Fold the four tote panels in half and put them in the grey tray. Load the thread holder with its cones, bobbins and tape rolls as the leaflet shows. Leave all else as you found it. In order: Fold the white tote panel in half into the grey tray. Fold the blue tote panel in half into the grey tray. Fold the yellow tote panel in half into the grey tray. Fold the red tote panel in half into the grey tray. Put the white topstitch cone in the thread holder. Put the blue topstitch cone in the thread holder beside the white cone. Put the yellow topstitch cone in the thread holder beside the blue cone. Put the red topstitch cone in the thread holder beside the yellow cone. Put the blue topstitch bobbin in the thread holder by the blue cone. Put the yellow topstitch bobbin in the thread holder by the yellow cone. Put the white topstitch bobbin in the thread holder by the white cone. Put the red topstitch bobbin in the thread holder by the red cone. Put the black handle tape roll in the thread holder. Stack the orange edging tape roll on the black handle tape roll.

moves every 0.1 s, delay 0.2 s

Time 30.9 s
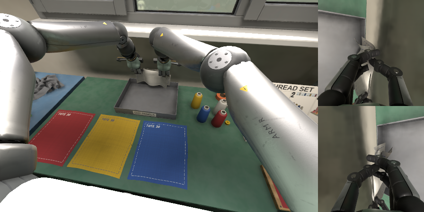C548 R508601415510582557486557419000t500512638i523499642m500524647r477510644e535535307 L466601422510582556514443581000t500504640i523511641m500486647r477493644e416525323

hold
R503499497
hold
hold
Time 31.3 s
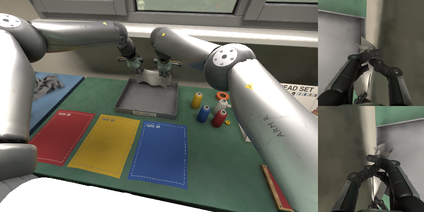C548 R509601414510582557486558419000t500512638i523499642m500524647r477510644e537534307 L466601422510582556514443581000t500504641i523511641m500486647r477493644e416525323

R502502496 L501501497
R501504495 L501503495
R500507493 L501506493
R499509491 L501507492501500500500
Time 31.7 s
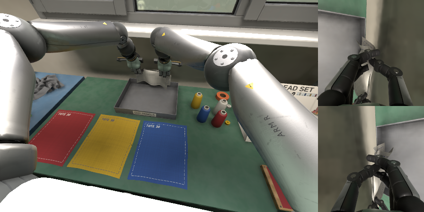C548 R509602414510582557486557419000t500512638i523499642m500524647r477510644e537534307 L467601422510582556514443581000t500504641i523511641m500486647r477493644e415525323

R499509490 L500508490
R499509488 L500509489
R499509487499500500500 L500509488499499500500
R500508487 L499508487
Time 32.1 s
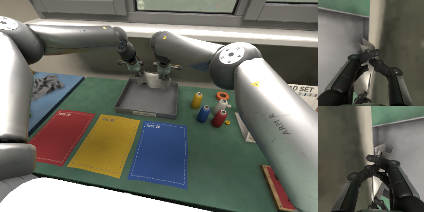C548 R508606411510582557486558420000t500512638i523499642m500524647r477509644e541533308 L466605419510582557514442580000t500504640i523511641m500486647r477494644e412526322

R499508486499500500500 L498507486499500500500
R499507486499500500500 L498507486498500500500
R499507485498500500500 L499507486
R499507486 L499507487499500501500
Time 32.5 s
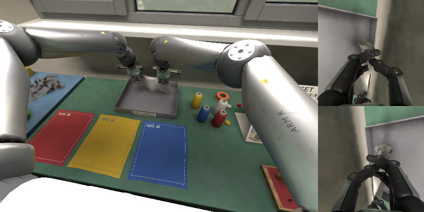C548 R507610406510583556486557419000t500512638i523499642m500524647r477509644e545532308 L465609414510583555513444582000t500504640i523511641m500486647r477494644e409527322

R499508487498500501500 L499508487498500501500
R500509487498500501500 L499508487
R500510488498500500500 L499509488498500500500
R499509488498500500500 L498509488498500500500
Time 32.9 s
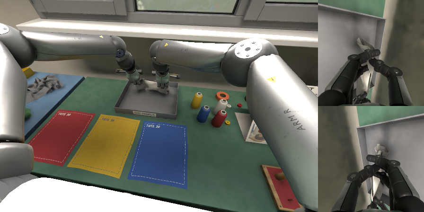C548 R506614401509584553485554417000t500512638i523499642m500524647r477508644e548532309 L465613408509584553514446583000t500504640i523511641m500486647r477494644e407528321

R498509488498500501500 L498509488498500500500
R499509488498500501500 L499509489498500501500
R500510488498500500500 L500510489498501501500
R500510489498500500500 L499510489498500500500
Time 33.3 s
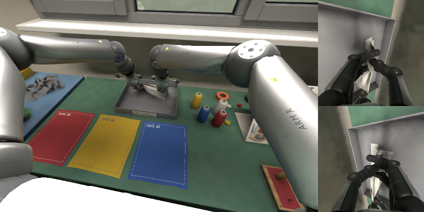C548 R505618396509586551485552416000t500512638i523499642m500524647r477508643e550533309 L464618404509586551514448584000t500504640i523511641m500486647r477494644e405530321

R499510489498500500500 L498509489498500500500e500503501
R499510489498500500500 L499509488498500500500e501501501
R500511489498500501500 L500510489498500500500
R500511489498500501500 L499511489498500501500
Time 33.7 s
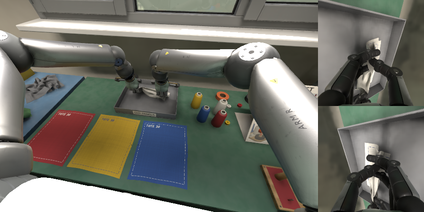C548 R504623391509587548485549414000t500512638i523499642m500524647r477508643e550535309 L463623399508587548515451586000t500504640i523511641m500486647r477494644e404531320

R500511489498500500500 L499511490498500501500e497511501
R499511489498500500500 L499510490498500500500e495515501
R499510489498500500500 L498509489498500500500e496513501
R499508489498500501500 L499508489498500501500e499507501
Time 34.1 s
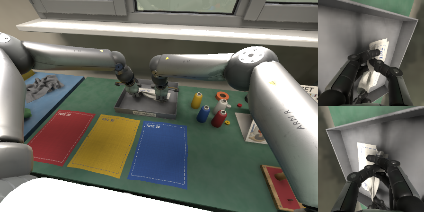C548 R504629387508589546485546413000t500512638i523499642m500524647r477508643e551537310 L462628395508589546515454587000t500504640i523511641m500486647r477494644e402535321

R500507489498500501500 L499507489498500501500e500505501
R500506490498500500500 L500506489e499503500
R500504491 L499503491499500500500
R499502492499500500500 L499502493
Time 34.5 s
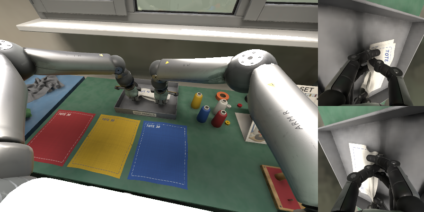C548 R503633383508590543485544411000t500512637i523499642m500524647r477508643e552539310 L462632391507590543515457589000t500504640i523511641m500486647r477494644e401537320

hold
R501500498
hold
hold
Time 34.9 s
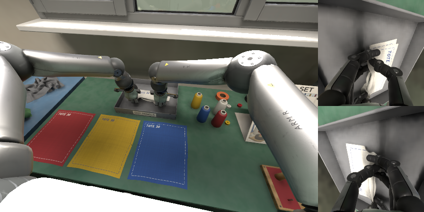C548 R503634381508590542485543411000t500512637i523499642m500524647r477508643e552539310 L461633389507590542515457589000t500504640i523511641m500486647r477494644e401537320

hold
hold
L501498499
R500498500 L502498498
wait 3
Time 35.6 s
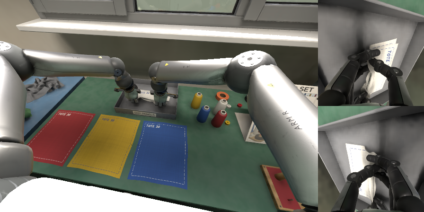C548 R502634381508591542485543411000t500512637i523499642m500524647r477508643e552539310 L462633388507590542515457589000t500504640i523511641m500486647r477494644e401537320

Rt500501499i500504501m500489497r500502501 L501499500t500493496i500495502m500512496r500501500
R500500499500500501500t500479506i500518504m500501499r500515503 L500500500t500511503i500480506m500496500r500486503
Rt500457508i500533505m500514500r500528504 Lt500527505i500460507m500479500r500473504
R501499498t500451507i500537504m500517501r500532503 L500498499t500534505i500457504m500473499r500467502
Rt500464503m500519500 Lt500529503
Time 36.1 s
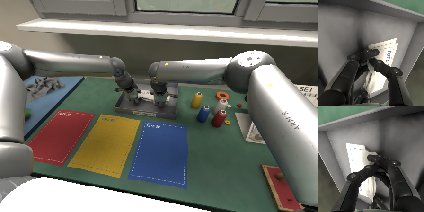C548 R502634381507591542484542411000t500505640i523508645m500522646r477514645e552539310 L462633389507590542515457589003t500507641i523502644m500486647r477489645e401537320

R501498498t500476499i500520499r500513499 L501498498499500500500t500523500i500482499m500485499r500484499
R500499497t500485499i500514499m500509500r500509500 L500499497i500487499m500490499r500490499
R500500497499500500500i500513498m500507500r500508499 L500499498m500491500r500492500
L500499498499500501500r500493500
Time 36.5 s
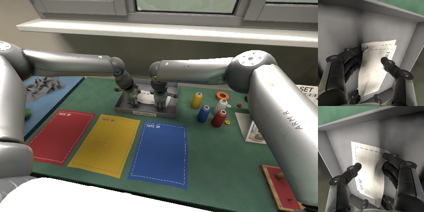C548 R502633381507591542484542411060t500463645i523538647m500541646r477539647e553539311 L462633389507591541515458590059t500539645i523464647m500462646r477461646e401537320

R500500497499500500500i500509500 Li500496500m500494500
R500499497498500501500r500504500 L501499497498500500500i500498500r500495500
R500499497498500501500r500501500 L500498496498500500500m500496500
R500497496498500500500i500503500m500499500r500498500 L500496496498500501500r500498500
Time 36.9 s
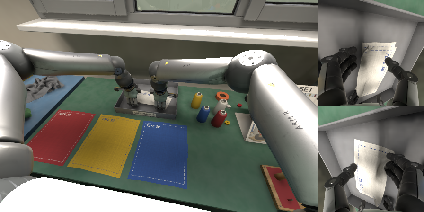C548 R502633380507591540484541410071t500456645i523546646m500545646r477545646e552538310 L461632388507591540515459590070t500544645i523457647m500456646r477456646e401536320

R500495495498500500500i500502500m500497500 L500494496498500501500m500501500r500501500
R501492495497500501500i500500501 L500492495497500501500m500503500r500503500
R501489495496500501500i500496501r500498501 L500489495496500501500m500504500
R500486495495500501500i500495500 L501486495495500501500r500503500
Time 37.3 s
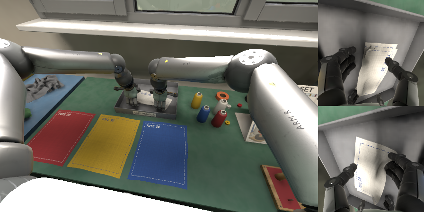C548 R502631379506593537484537409071t500456645i523548646m500545646r477544646e552537310 L461631387506593537516463592073t500544645i523457647m500454646r477454646e402535320

R499483494494500501500i500495500 L500483495494500501500
R500481493493500501500 L499481494493500501500
R500479492493500501500 L500479493493500501500
R499477491493500502500 L500477491493500501500
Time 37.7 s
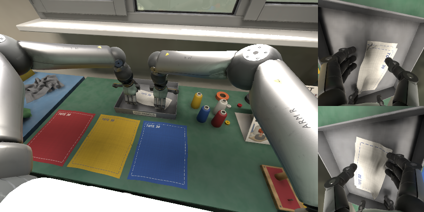C548 R501625377505596529484529406070t500456645i523544647m500544646r477543647e551534309 L461625385505596529516471594070t500544645i523457647m500457646r477457646e403531320

R499477489493500502500 L499476489493500502500
R501477486494500501500e496484496 L501476486493500502500e509485499
R503478483494500501500e498479494 L503479483493500501500
R505483481494500501500e501482495 L504484482494500501500
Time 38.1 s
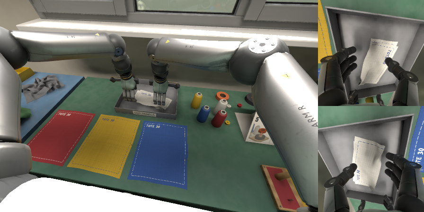C548 R501616373502598519483519403070t500456645i523543647m500543646r477543647e551528308 L460615380503598518517481597070t500544645i523457647m500457646r477457646e405525319

R504489482495500501500e502487496 L503489483495500501500e506490499
R502495489497500500500e499494498 L502495489
Re497501500
R501500499
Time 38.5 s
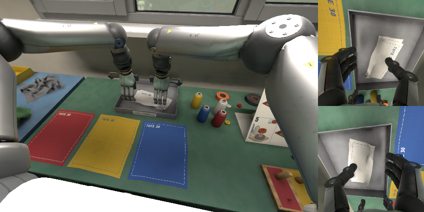C548 R502610366501599511483511402070t500456645i523543647m500543646r477543647e553521306 L461609373502599511517489598070t500544645i523457647m500457646r477457646e406521318

hold
Lr500499500
Lt500505502i500492501m500496502r500491501
Lt500513503i500474499m500486503r500472499
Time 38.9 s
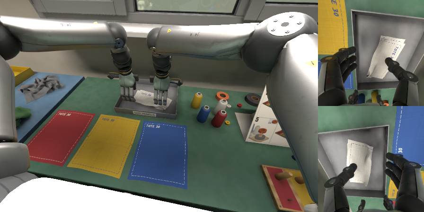C548 R502610365502599510483510402070t500456645i523543647m500543646r477543647e552522306 L461609373502599510517490598070t500544645i523457647m500457646r477457646e406521318

Lt500522502i500452490m500476501r500458494
Lt500524500i500452484m500475499r500459489
Li500471488m500482498r500468486
Li500486491r500481488
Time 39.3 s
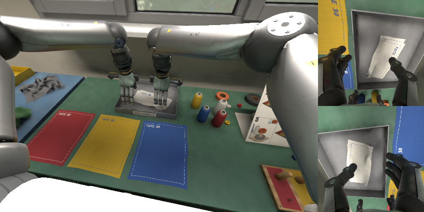C548 R502610365502599510483511402070t500456645i523543647m500543646r477543647e552522306 L461609373502599510517490598110t500563647i523415641m500435648r477418643e406521318

Lt500508498i500492494r500488491
Lt500505498
Rr500501500
Rt500495501i500508501m500504501r500509501 Li500499499
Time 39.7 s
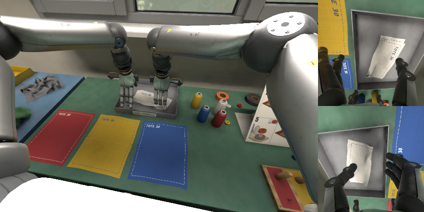C548 R502610365502599510483511402070t500456645i523543647m500543646r477543647e552522306 L461609373502599510517490598126t500574646i523399630m500426647r477399631e406521318

Rt500488502i500526499m500514502r500523499
Rt500475501i500548490m500521501r500545492
Rt500475500i500542488m500525499r500548484
Rt500478498i500532486m500519498r500530488
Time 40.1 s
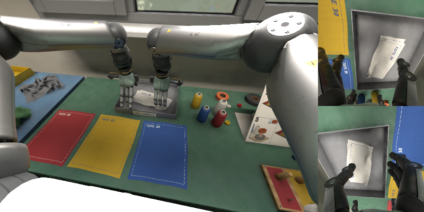C548 R502610365502599510483511402092t500445647i523567647m500555648r477565647e552522306 L461609373502599510517490598126t500575645i523398630m500426647r477398629e406521318

Rt500489498i500518488r500514491
Rt500494498i500511492r500510492
Rt500498499i500506495
B501501500
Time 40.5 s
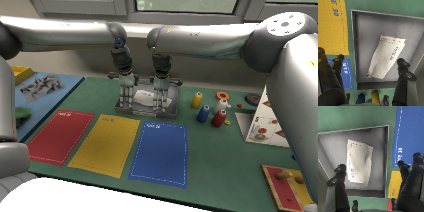C548 R502610365502599510483511402126t500426646i523600631m500574646r477597634e552522306 L461609373502599510517490598126t500575645i523398629m500426647r477398629e406521318

B505508500
B513520500
B520529499
B520529499
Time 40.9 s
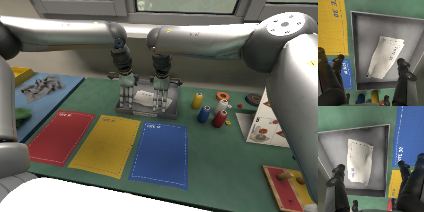C548 R501609366501599511483511402126t500425645i523602629m500574646r477603629e550522308 L461609374501599511517489598126t500575645i523398629m500426647r477397629e405521320

L498501501 B514521500
hold
hold
hold
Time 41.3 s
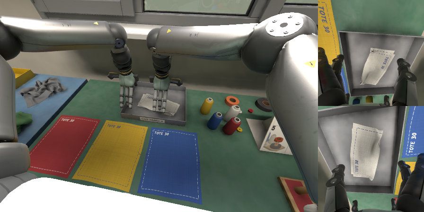C549 R503610364503599510483510402126t500424645i523602629m500574646r477603629e555521303 L462610372503600509517490598126t500575645i523398629m500426647r477397629e409521316

hold
hold
hold
hold
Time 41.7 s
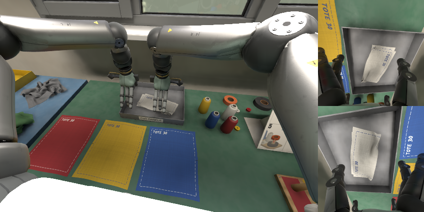C548 R502610366502599510483511402126t500424645i523602629m500574646r477603629e552522306 L461609373502599510517490598126t500575645i523398629m500426647r477397629e406521319

hold
hold
hold
R503500501500501500500t500503500m500497500 L503501502t500497500m500503500
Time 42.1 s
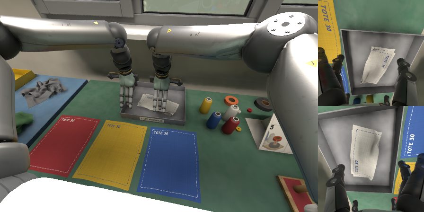C548 R502610365502599510483511402126t500424645i523602629m500574646r477603629e552522306 L461609373502599510517490598126t500575645i523398629m500426647r477397629e406521318

R506502502t500506500m500493500 L505502504500501500500t500493500m500506500
R509503503499502500500t500509500m500490500 L509503505501502500500t500490500m500509499
R512503504499503501500t500511500m500490500 L512503507501503500500t500489500m500510499
R513504504500504501500t500510500m500490500 L513504509501503501500t500490500m500510500
